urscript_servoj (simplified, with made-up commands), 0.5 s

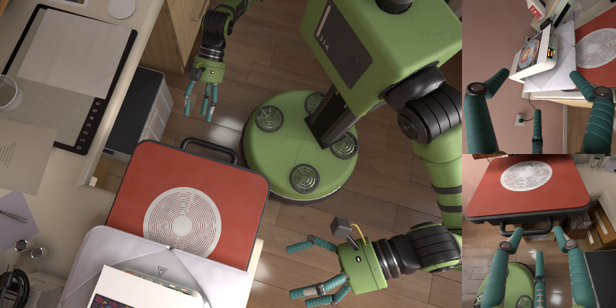R joints -1 34 -14 137 -134 63 -33, 433 -91 142, 58 61 -54, 82 -45 36, 58. L joints -10 57 47 139 -110 69 -7, 450 357 372, 92 -18 -35, -31 -88 -36, 102. Torso joints 702. Camera 516 239 1015, -12 -21 -97, -88 47 0
right: servoj([-0.0124, 0.5920, -0.2457, 2.3855, -2.3413, 1.1058, -0.5778])
right: rq_move(109)
left: servoj([-0.1823, 0.9873, 0.8246, 2.4301, -1.9230, 1.2088, -0.1295])
left: rq_move(0)
set_torso([0.702])

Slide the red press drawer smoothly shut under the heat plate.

right: servoj([-0.0211, 0.4684, -0.4360, 2.2719, -2.5395, 1.0477, -0.6419])
